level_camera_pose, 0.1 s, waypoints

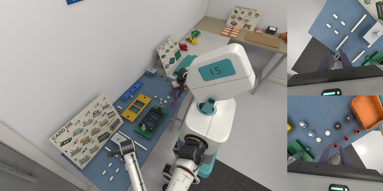R 300 943 827, 0 100 0, 97 0 24, 37. L -64 895 253, 0 100 0, -24 0 97, 38. Base. Camera 1896, 1 75 66, 100 -2 0
R575736457500600500597500524037 L484724313500600500476500597038 B500500500

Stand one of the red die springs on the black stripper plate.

R575743457500600501597500524037 L484724313500600500477500597038
